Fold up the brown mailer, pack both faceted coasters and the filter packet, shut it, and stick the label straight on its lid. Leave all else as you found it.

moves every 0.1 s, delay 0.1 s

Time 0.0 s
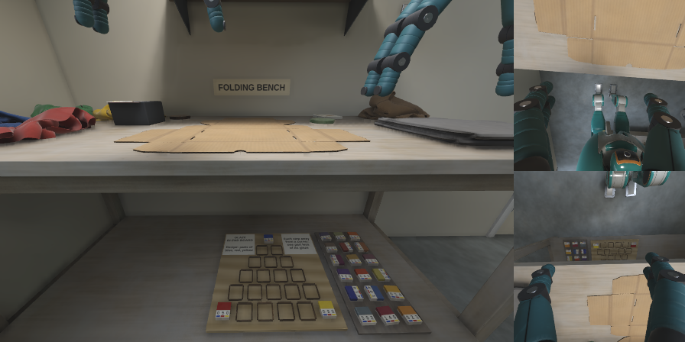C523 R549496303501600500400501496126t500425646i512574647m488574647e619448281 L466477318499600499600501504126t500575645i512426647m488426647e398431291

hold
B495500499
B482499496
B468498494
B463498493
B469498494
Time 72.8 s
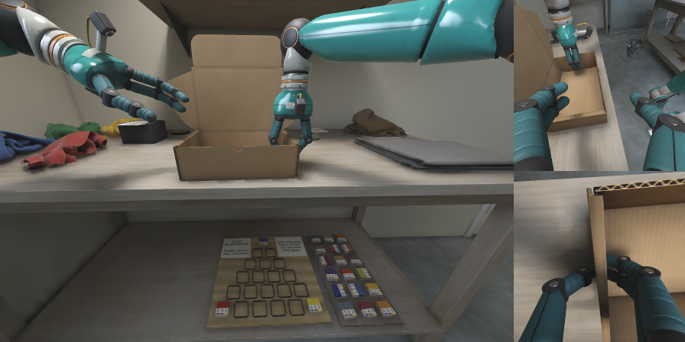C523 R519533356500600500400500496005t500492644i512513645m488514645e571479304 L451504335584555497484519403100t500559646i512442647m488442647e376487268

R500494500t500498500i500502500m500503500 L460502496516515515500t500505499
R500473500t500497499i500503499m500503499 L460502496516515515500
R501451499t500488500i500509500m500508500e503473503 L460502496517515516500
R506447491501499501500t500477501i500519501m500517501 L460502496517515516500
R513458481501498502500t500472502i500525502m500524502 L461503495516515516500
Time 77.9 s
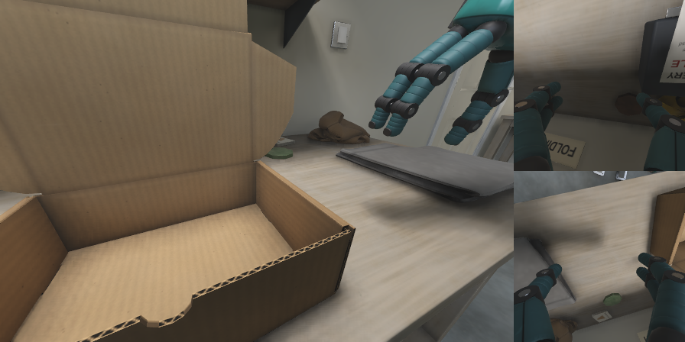C523 R551509306479597516405483475110t500436646i512563646m488563647e629461263 L383510333519595524403521494109t500564645i512437647m488437647e362469250

L462513540498532513500
L466511536498530513500
L469510533499527512500
L476508525499521509500
L488504512500511505500
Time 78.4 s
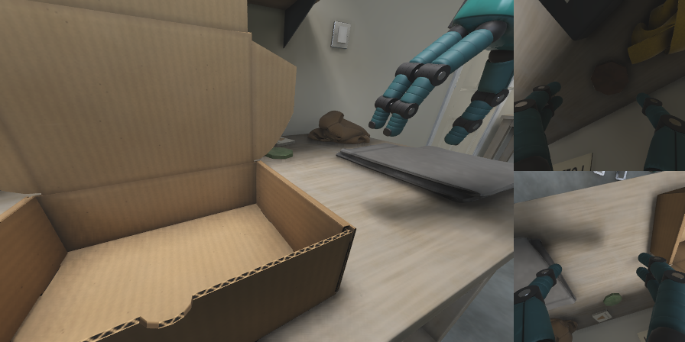C523 R551509306479597515405483475110t500436646i512563646m488563647e629461263 L365517352510599512411503546109t500564645i512437647m488437647e378471275

hold
L499500500
L499500501500500501500
L500500501
hold
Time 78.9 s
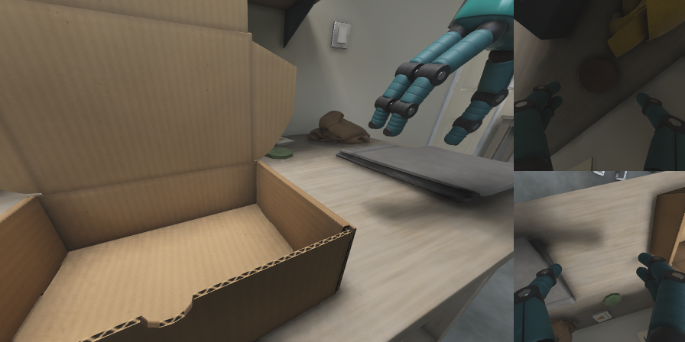C523 R551509306479597515405483475110t500436646i512563646m488563647e629461263 L363517354507599512414500551109t500564645i512437647m488437647e379470276

L500510500500506500500t500494500i500505500m500504500
L502529502500519500500
L503541504500523500500m500504500
L503537504500514500500t500499501m500501500
L501527502t500490501i500509501m500509501
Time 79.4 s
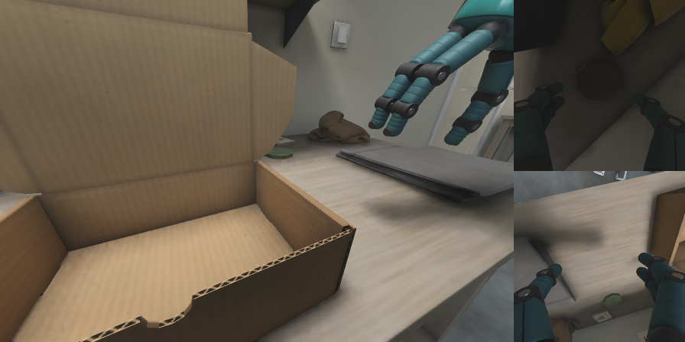C523 R551509306479597515405483475110t500436646i512563646m488563647e629461263 L364531355510599509429500570100t500558645i512442647m488441647e382476279

L501519500t500501500i500502500m500501500
L500512500t500489501i500510501m500510501
Lt500504499i500497499m500498499
L500503501
L500503501i500496500
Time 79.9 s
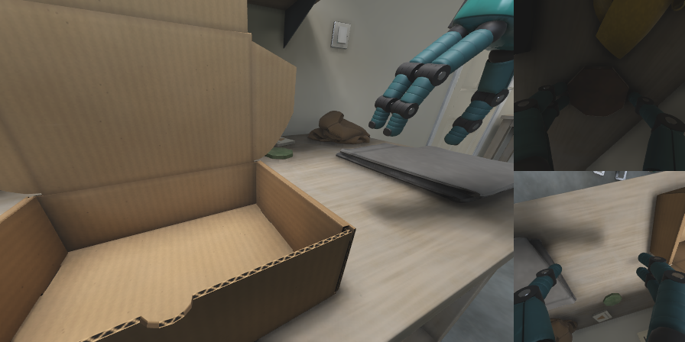C523 R551509306479597515405483475110t500436646i512563646m488563647e629461263 L364536355510599509429501571092t500555646i512446646m488445647e384478279

Li500496500
L500502500501500500500t500501500i500496500m500499500
hold
Li500495500
Lt500490500i500507500m500508500
L500500500t500487500i500512500m500512500
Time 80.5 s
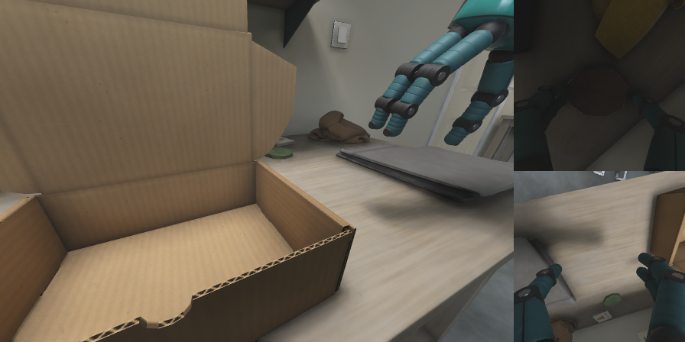C523 R551509306479597515405483475110t500436646i512563646m488563647e629461263 L364536355510599509430501571094t500556645i512446646m488445647e384478279

L500499500i500512500m500512500
Lt500494500i500512500m500500501
Li500507500m500507500
Lt500482499i500515500m500516499
Lt500470496i500524498m500526497
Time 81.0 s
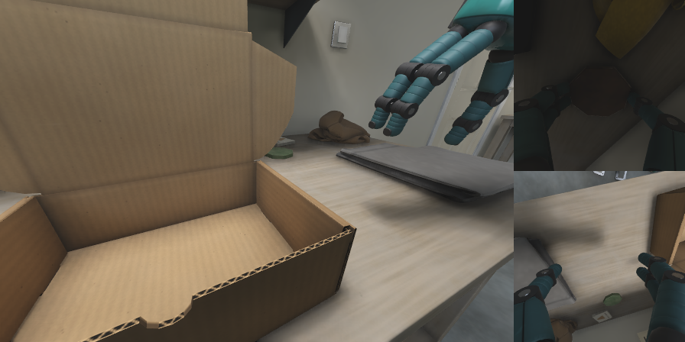C523 R551509306479597515405483475110t500436646i512563646m488563647e629461263 L364536355510599510429500571079t500549646i512452646m488453647e383478279

L500499501m500523498
L500495500t500466494i500527497m500527497
L500488500
L498472498
L498451497
L498448497
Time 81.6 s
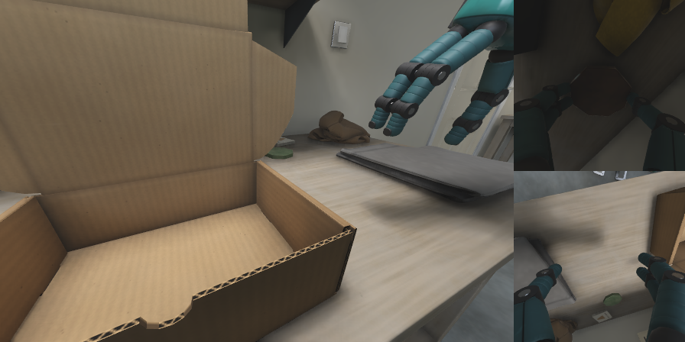C523 R551509306479597515405483475110t500436646i512563646m488563647e629461263 L364528355510599510429500571078t500549645i512453646m488453647e381473278

L499471498
L500493500
hold
hold
L506493487e483500481
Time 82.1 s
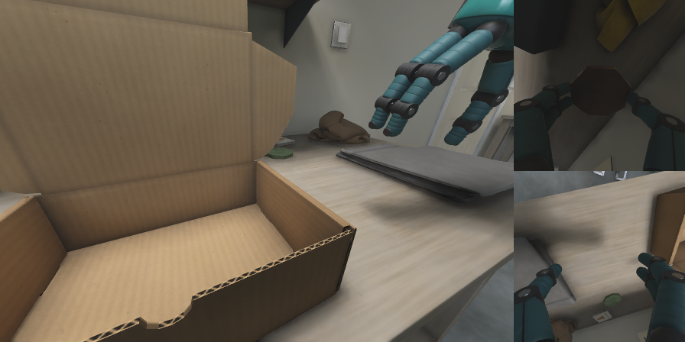C523 R551509306479597515405483475110t500436646i512563646m488563647e629461263 L364517354510599510429500571078t500549645i512453646m488453647e381470278

L513488474
L517486464
L521487459500500500500
L524489454
L525489452
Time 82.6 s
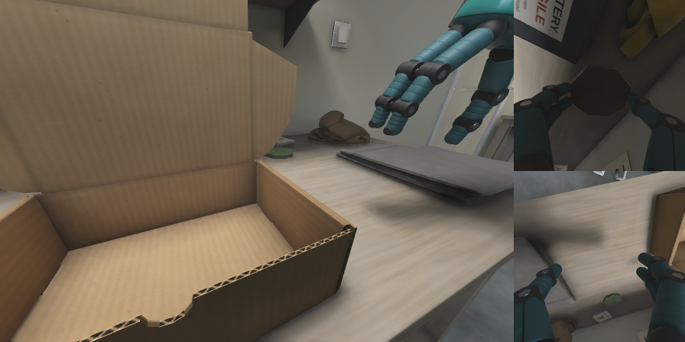C523 R551508306479597515405483475110t500436646i512563646m488563647e629461263 L373511336509599510429499571078t500549645i512453646m488453647e366468257

L522490457
L513494475
L505498492
L501500500
hold
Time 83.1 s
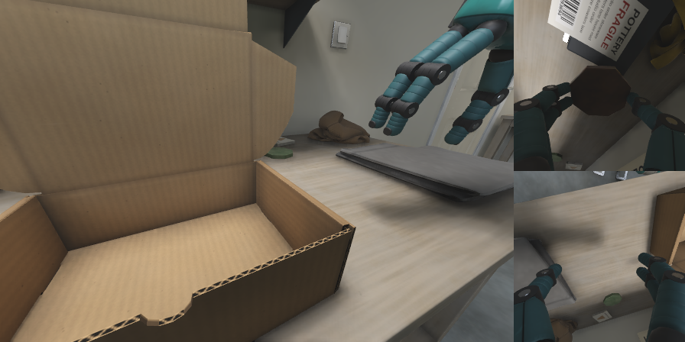C523 R551508306479597515405483475110t500436646i512563646m488563647e629461263 L379508324510599510429500571078t500549645i512453646m488453647e361462246

hold
B499498503
B499494507
B499490511
B500486515
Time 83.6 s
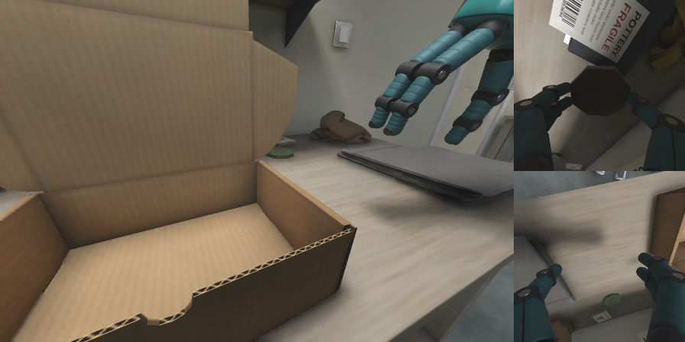C523 R551508306479597515405483475110t500436646i512563646m488563647e629461263 L379508324510599510429500571078t500549645i512453646m488453647e362462245

B499483519
B499480523
B499477526
B499474529
B499471532
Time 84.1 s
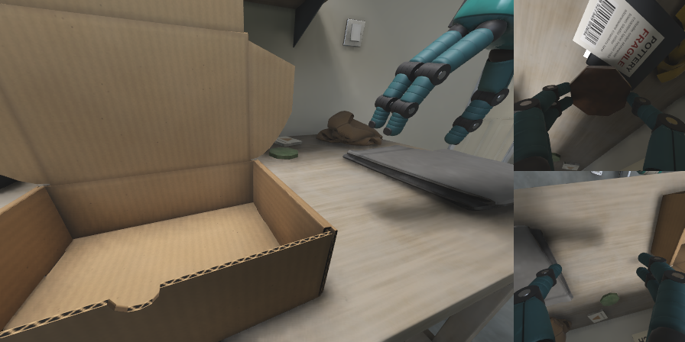C523 R551508306479597515405483475110t500436646i512563646m488563647e630461264 L379508324510599510429500571078t500549645i512453646m488453647e363462244

B499468535
B499466538
B498465540
B498464542
B499462542
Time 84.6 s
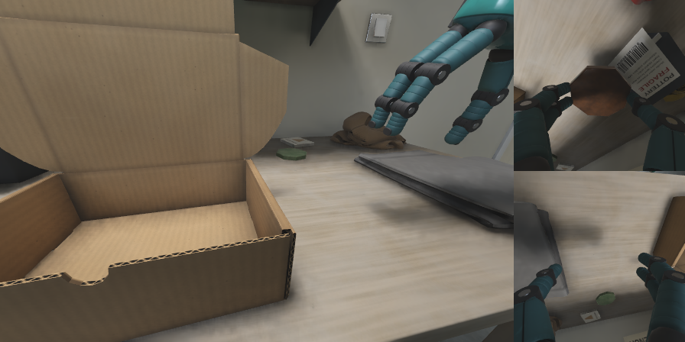C523 R551508306479597515405483475110t500436646i512563646m488563647e630461265 L379508324510599510429500571078t500549645i512453646m488453647e363462243

B499461543
B499461544
B499461545
B499461544
B499462543
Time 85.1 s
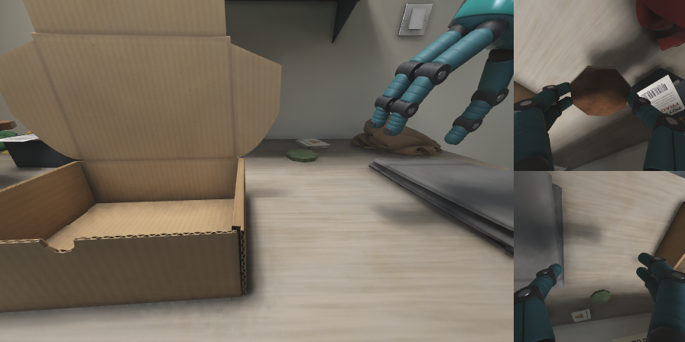C523 R551508306479597515405483475110t500436646i512563646m488563647e629461263 L379508324510599510429500571078t500549645i512453646m488453647e362462246

B499462542
B498464541
B498465539
B499468537
B499470534
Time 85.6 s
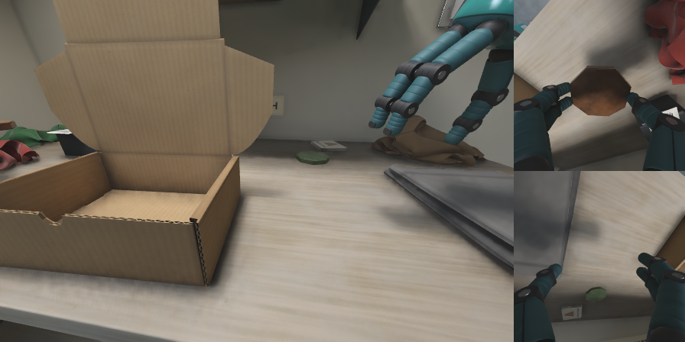C523 R551508306479597515405483475110t500436646i512563646m488563647e629461265 L379508324510599510429500571078t500549645i512453646m488453647e362462244

B499472532
B499475528
B499478525
B499481521
B499484518
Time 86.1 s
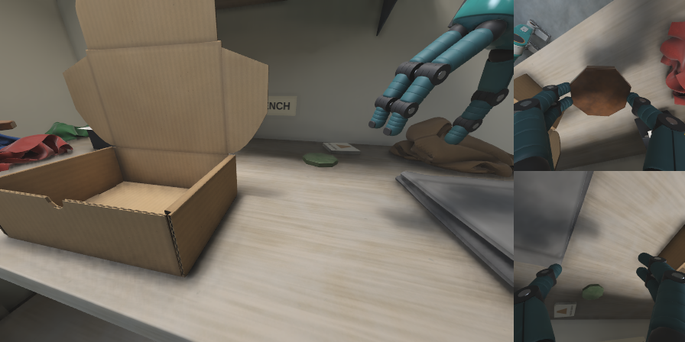C523 R551508306479597515405483475110t500436646i512563646m488563647e629461264 L379508324510599510429500571078t500549645i512453646m488453647e362462245

B499488513
B499492509
B500496505
hold
hold
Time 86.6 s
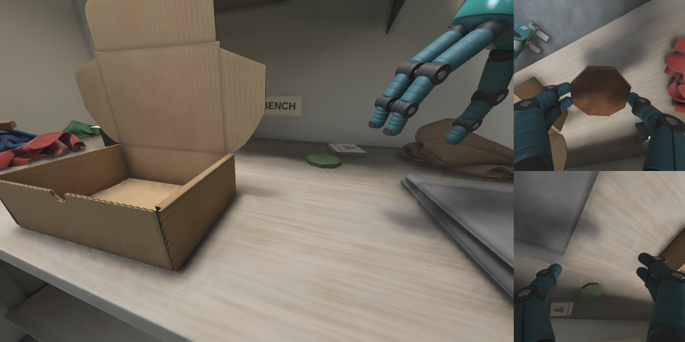C523 R551508306479597515405483475110t500436646i512563646m488563647e629461263 L379508324510599510429500571078t500549645i512453646m488453647e361462246

hold
hold
L525500495500495500500
L551501490500489500500
L562501488500487500500
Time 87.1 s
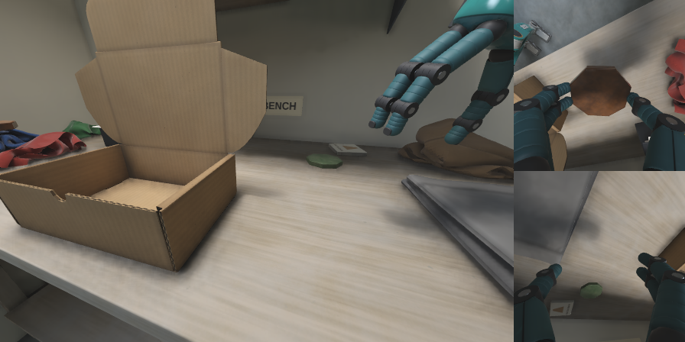C523 R551508306479597515405483475110t500436646i512563646m488563647e629461263 L386509323510599510426500567078t500549645i512453646m488453647e362463246

L561500488500487500500
L560500488500487500500
L560501488500487500500
L561501489500487499500
L561501489499487499500
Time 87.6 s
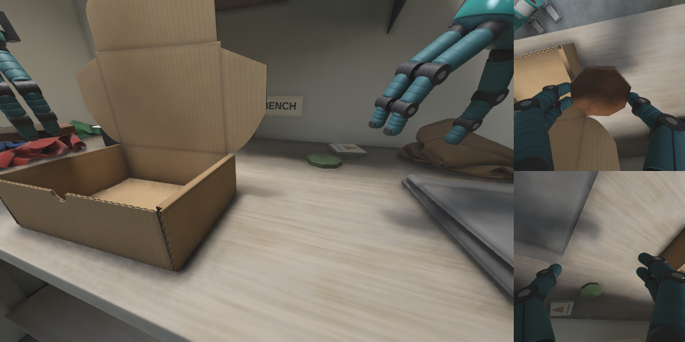C523 R551508306479597515405483475110t500436646i512563646m488563647e629461263 L422509316506599513411499545078t500549645i512453646m488453647e367470259

L561501488499487499500e527510541
L559503488500487499500e528502539
L552515489500491499500e528508533
L542531490500496500500
L524546493
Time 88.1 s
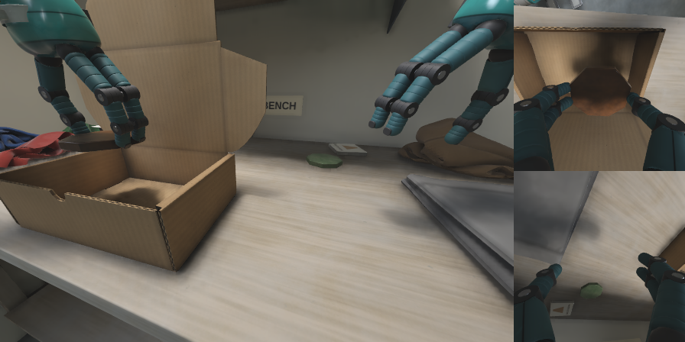C523 R551508306479597515405483475110t500436646i512563646m488563647e629461263 L449514311504599513404500529078t500549645i512453646m488453647e381477277

L508554497500499499500
L500545500
L499529500
L500513500
L500504500
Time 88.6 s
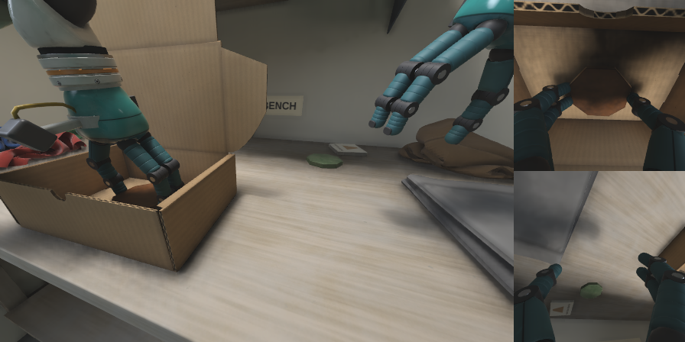C523 R551508306479597515405483475110t500436646i512563646m488563647e629461263 L454535309504599514404500528078t500549645i512453646m488453647e382487275

hold
hold
R495504526497502497500 Lt500483499i500514499m500514499
R490508552495503494500 L499502500t500501500i500501500m500501500
R487511563494504493500 L499501501t500501500i500499500m500499500
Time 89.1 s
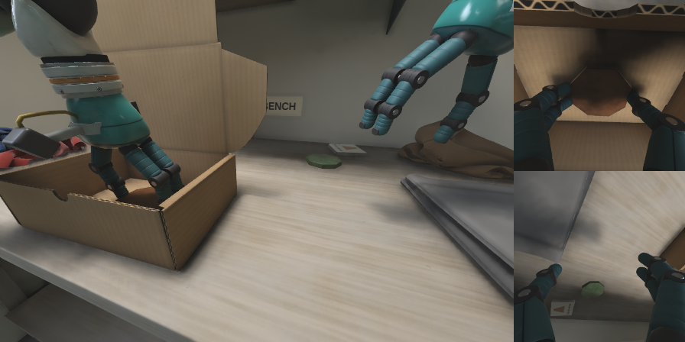C523 R549510317483598512403486478110t500436646i512563646m488563647e622468274 L454535310505599514404501528080t500550645i512453646m488453647e382487275

R488510563495504493500 L499497500t500502500i500497500m500497500
R488509562495504493500 L499476499t500502500i500496500m500496500
R488509562495504493500 L498453499t500507500i500492500m500492500
R489509558496504493500 L491448499t500513500i500487500m500487500
R490509554496504493500 L484456497m500489500
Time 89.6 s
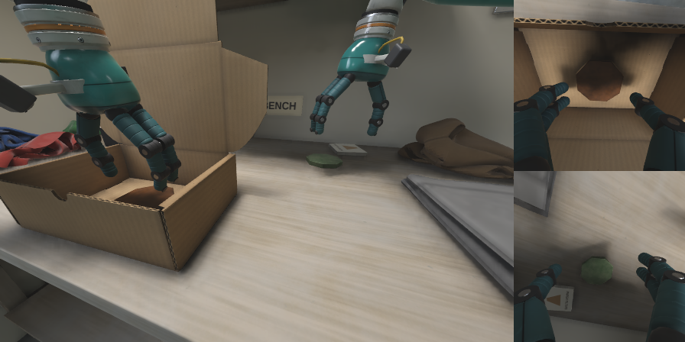C523 R543516352497600501401497487110t500436646i512563646m488563647e597473296 L451517309504599514404500528102t500561646i512441646m488441647e381479277

R492506539497503495500 L472467500500498499500i500493500
R496502518 L458479506500494497500t500502500
R500500504 L448489512501490494500
L445495517502488493500
L444499520502487493500
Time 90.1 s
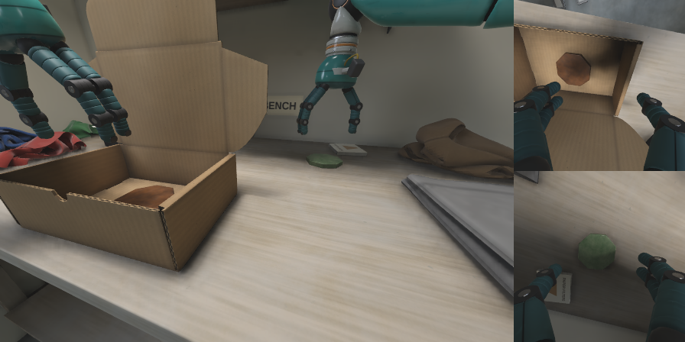C523 R542517359500600500401500489110t500436646i512563646m488563647e586471301 L427509315511598517401508513110t500565646i512437646m488438647e367468259

L444500522502486492500e482480460
L444500522503486492500e487479465
Re501497500 L444499521503486493500e492481472
L444499520502487493500
L444499521502487492500
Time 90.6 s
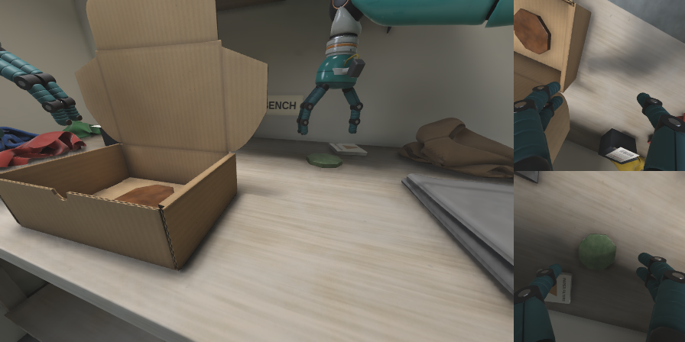C523 R542517359500600500401500489110t500436646i512563646m488563647e586471301 L396509326520595524403523489110t500565646i512437646m488438647e361459243

L458501516502490494500
L481501507
hold
L501499500500499501500
L501500500
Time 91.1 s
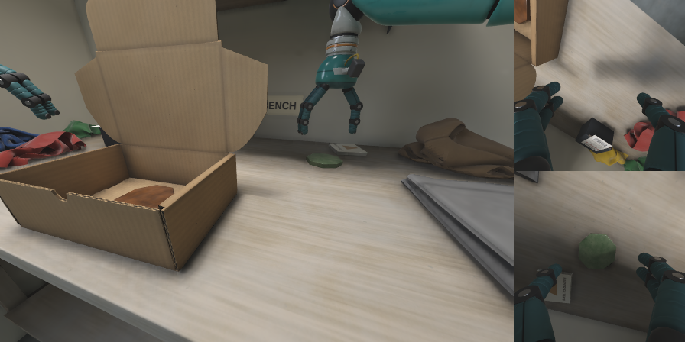C523 R542517359500600500401500489110t500436646i512563646m488563647e586471301 L389508329521594527405526482110t500565646i512437646m488438647e360458241

hold
hold
hold
R502522501500506500500t500506500i500495500m500495500
R505542502500510500500
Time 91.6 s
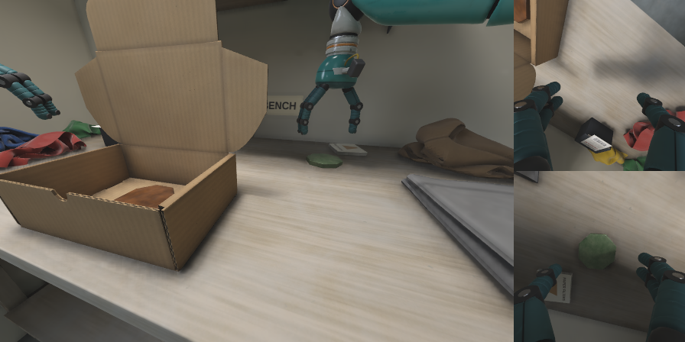C523 R543523359500600500400500494105t500438646i512561646m488561647e587472301 L389509329521594527405526482110t500565646i512437646m488438647e360458241

R505544501500507500500i500495500m500495500 L500500500
R502531501501503500500t500502500i500496500m500496500
R499522500
R499515500t500502500
R500508500t500501500i500497500m500497500
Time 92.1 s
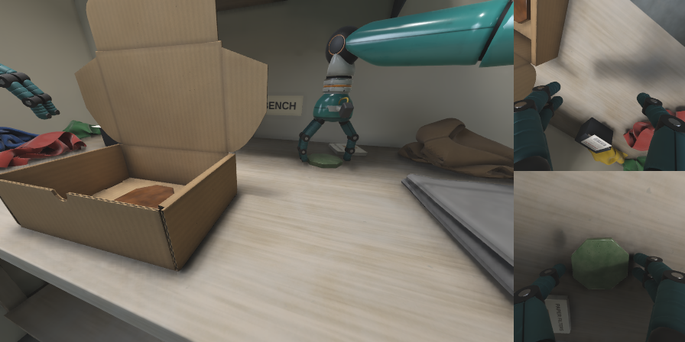C523 R543536359500600500400500499097t500442646i512556646m488556646e587480300 L389509329521594527405526482110t500565646i512437646m488438647e360458241

Rt500509501i500491501m500491501
Rt500517501i500486501m500486501
Rt500501500i500501500m500501500
Rt500501500i500501500m500498500
R500502500t500501500i500497500m500497500
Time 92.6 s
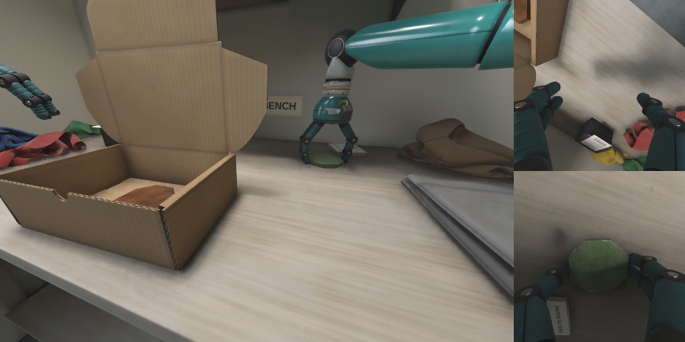C523 R543536360500600501400500499086t500447646i512551647m488550647e587480300 L389509329521594527405526482110t500565646i512437646m488438647e360458241

R501500500t500515500i500485500m500486500
R501500500t500528497i500475498m500476498
Rt500532496i500474497m500474497
Rt500533494i500473496m500474496
Rt500533494m500473496
R500499500
R500498500
R500491500
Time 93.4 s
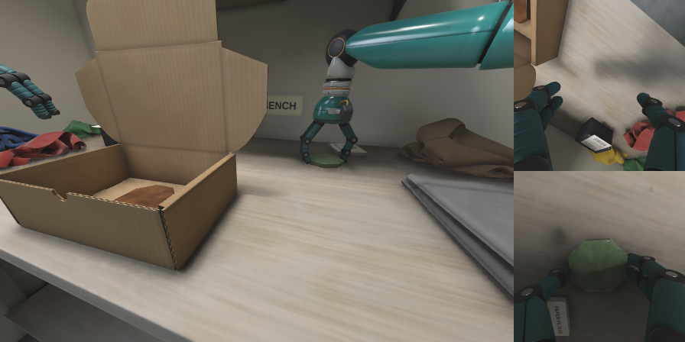C523 R543536359500600500400500499078t500451645i512546647m488546647e587480299 L389509329521594527405526482110t500565646i512437646m488438647e360458241

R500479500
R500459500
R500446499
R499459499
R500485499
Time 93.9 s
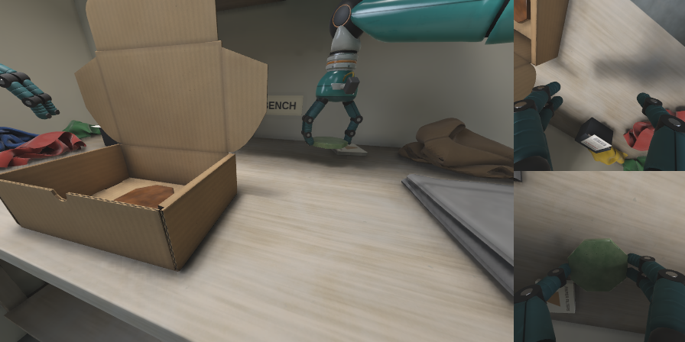C523 R543518360500600501400500499078t500451645i512546647m488546647e587472301 L389509329521594527405526482110t500565646i512437646m488438647e360458241

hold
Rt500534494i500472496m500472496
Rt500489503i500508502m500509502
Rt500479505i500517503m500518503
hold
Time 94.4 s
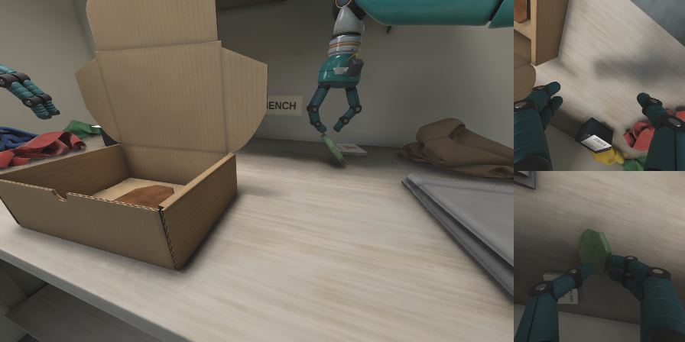C523 R543517359500600501400500499035t500474643i512527645m488526645e587472301 L389509329521594527405526482110t500565646i512437646m488438647e360458241

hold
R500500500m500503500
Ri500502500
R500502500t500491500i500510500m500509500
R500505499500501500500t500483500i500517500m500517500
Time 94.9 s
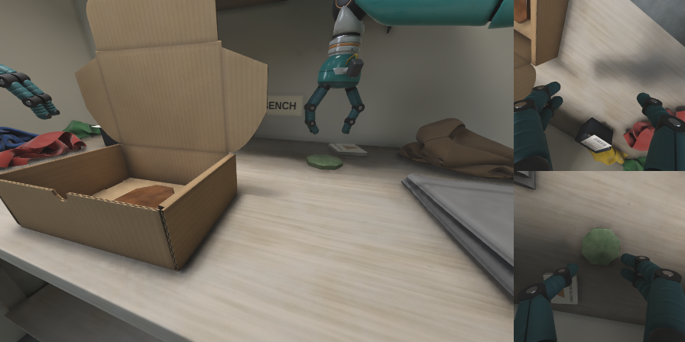C523 R543517359500600501400500499065t500458646i512541647m488540647e587472301 L389509329521594527405526482110t500565646i512437646m488438647e360458241

R500507499500502500500
R499506499500502500500
R499506499500502500500
R499507498500502500500
R500507498500502500500i500501500
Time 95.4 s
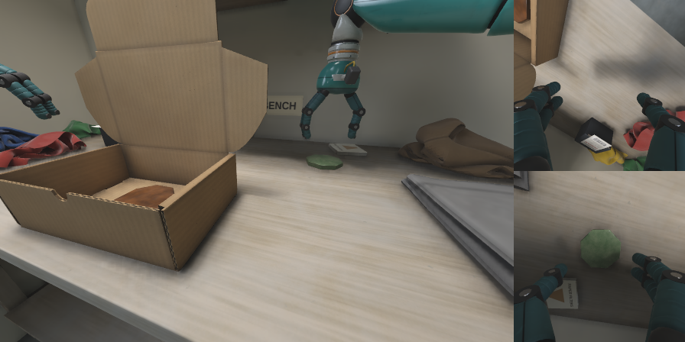C523 R543521358500600500400500503094t500444646i512555647m488555646e588474300 L389509329521594527405526482110t500565646i512437646m488438647e360458241

R500507499500502500500
R500507499500502500500
R499507499500502500500
R499506499500502500500
R500506499
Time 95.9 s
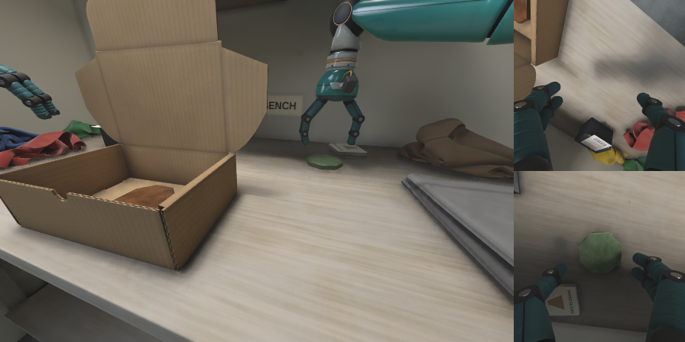C523 R543524358500600500400500507094t500444646i512555647m488555646e588476300 L389509329521594527405526482110t500565646i512437646m488438647e360458241

R500507499500502500500
R500507499
R499507499499502500500
R499506499
R500512499500501500500
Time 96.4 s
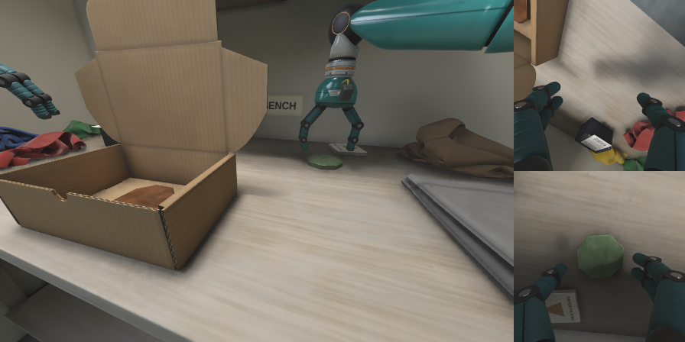C523 R543528357500600500400500510095t500444646i512555647m488555646e588478300 L389509329521594527405526482110t500565646i512437646m488438647e360458241

R500521499
R500523499
R500517500
R500510501
hold
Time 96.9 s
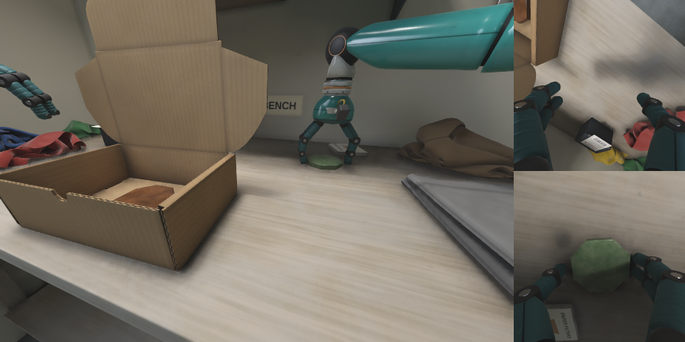C523 R543536357500600500400500510095t500443646i512555647m488555646e588482299 L389509329521594527405526482110t500565646i512437646m488438647e360458241

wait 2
R500501500t500507500i500494500m500494500
Rt500513500i500488500m500488500
Ri500488500m500487500
Rt500510500i500488500m500499500
R500501500t500501500i500497500m500496500
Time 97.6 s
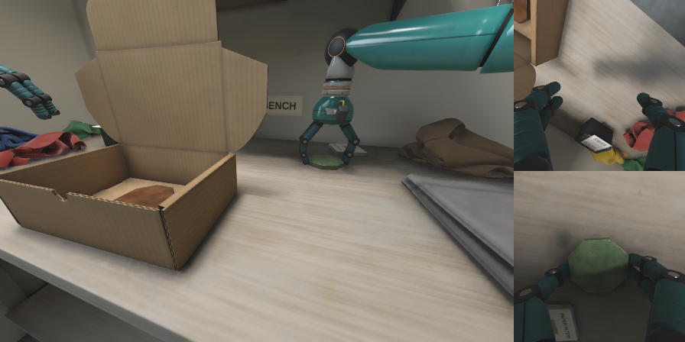C523 R542536357500600500400500510081t500449645i512547646m488548646e588482299 L389509329521594527405526482110t500565646i512437646m488438647e360458241

Rt500514500i500488500m500487500
R501500500t500526498i500479498m500477498
R501500500t500531496i500475497m500474497
Rt500534494i500473496m500472496
R500499500i500473496
R500496500m500472496
R500492500
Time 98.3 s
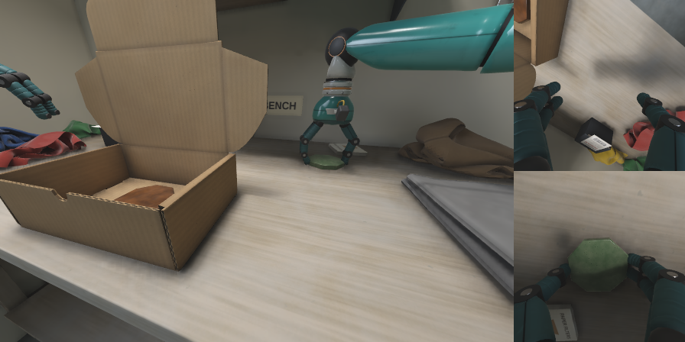C523 R543536357500600500400500510078t500451645i512546646m488546646e588482299 L389509329521594527405526482110t500565646i512437646m488438647e360458241

R500489500
R500485500
R500464500
R500446500
R499458500
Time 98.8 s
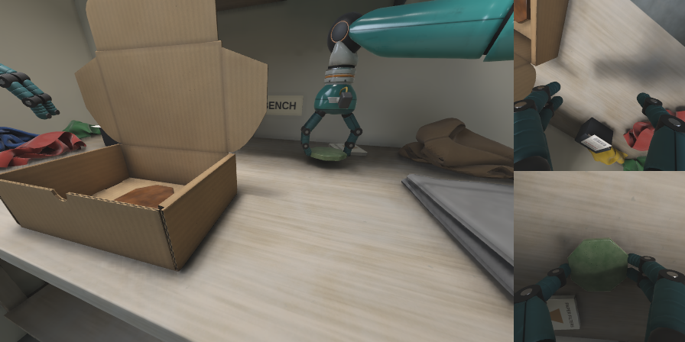C523 R543520357500600500400500510078t500451645i512546646m488546646e588475300 L389509329521594527405526482110t500565646i512437646m488438647e360458241

hold
R500500500
hold
R499499495
R491495475500501500500e513495495
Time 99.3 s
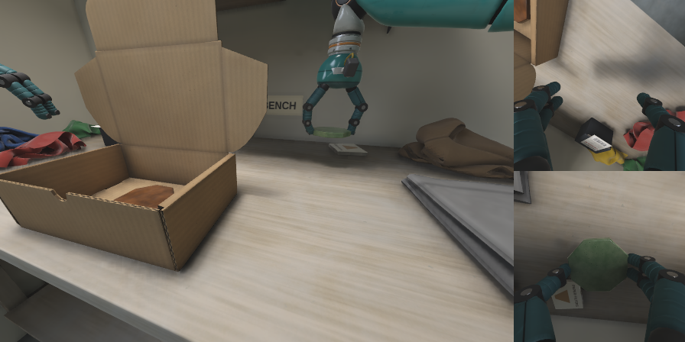C523 R542517356500600500401500510078t500451645i512546646m488546646e588473300 L389509329521594527405526482110t500565646i512437646m488438647e360458241

R482492452500502500500e521490491
R478490440500503500500e522488490
R477491437499503500500e517487492
R477492438499503500500e509490496
R476492438499503500500e502495499
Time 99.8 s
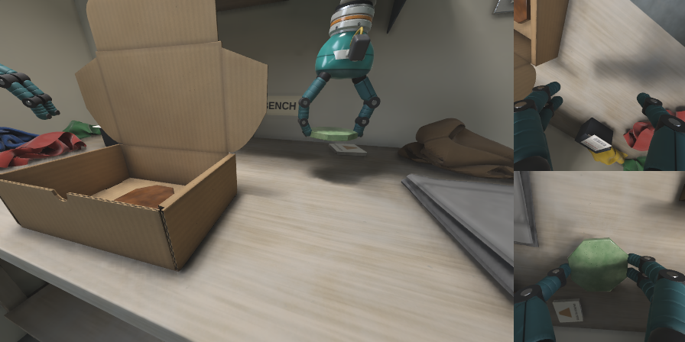C523 R531512327500600501401500515078t500451645i512546646m488546646e597468296 L389509329521594527405526482110t500565646i512437646m488438647e360458241

R475495438499503500500e496494502
R474498438499503500500e491488505
R474500438499503500500e483490509
R472500440499503500500
R462499450499502500500
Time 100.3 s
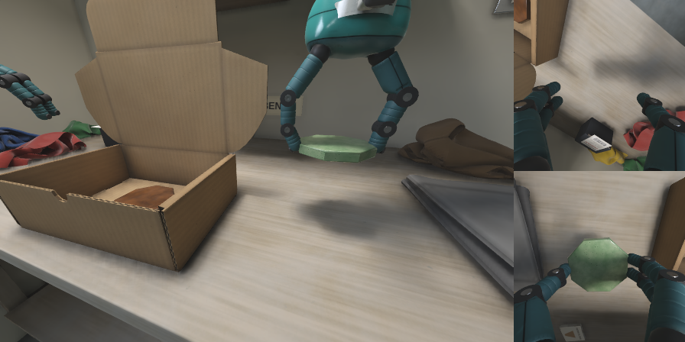C523 R519511298500600500402500519078t500451645i512546646m488546646e590464300 L389509329521594527405526482110t500565646i512437646m488438647e360458241

R451498466500502500500
R443499492499503500500
R440498515499503500500
R440497525499503500500
R440496527500502501500
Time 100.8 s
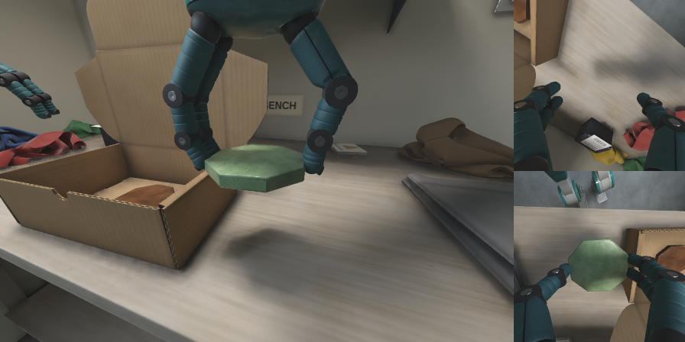C523 R491511291501600500403501524078t500451645i512546646m488546646e559463307 L389508329521594527405526482110t500565646i512437646m488438647e360458241

R439497528501502501500
R440498527501502501500
R442507525500502501500
R448519521500502501500
R466538514e469515490
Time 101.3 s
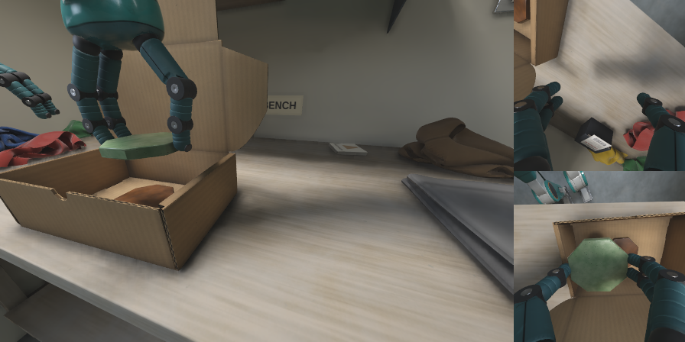C523 R457514305501600499404501529078t500451645i512546646m488546646e530463303 L389508329521594527405526482110t500565646i512437646m488438647e360458241

R484552507e487523494
R496546504
R499530502
R500514501
hold
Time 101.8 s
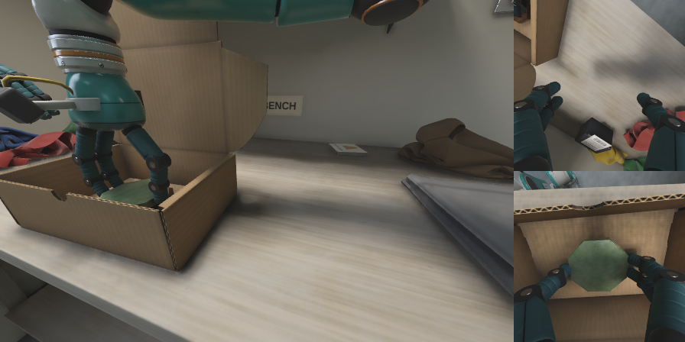C523 R453533307500600499404500529078t500451645i512546646m488546646e527472301 L389509329521594527405526482110t500565646i512437646m488438647e360458241

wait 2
Rt500517499i500486499m500486499
Rt500500501i500500501m500500501
Rt500499500i500502500m500501500
R500495500t500498500i500503500m500503500
R500473500t500497500i500503500m500503500
R502449498t500493500i500507500m500508500
